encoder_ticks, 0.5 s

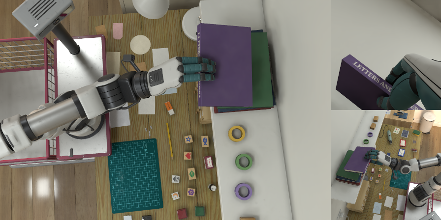R joints -41 -35 -25 133 18 -36 -34, 701 -95 680, 96 5 -28, 28 1 96, 14, tips 17 34 124, 19 63 126, 4 62 125, -13 60 121. Camera 589 -298 1376, 1 16 -99, 100 -8 0
1586,1646,1764,3560,2252,1637,1660,14,17,34,124,19,63,126,4,62,125,-13,60,121

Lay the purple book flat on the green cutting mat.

1605,1624,1780,3560,2260,1658,1650,0,17,63,111,20,42,118,4,55,122,-12,56,120
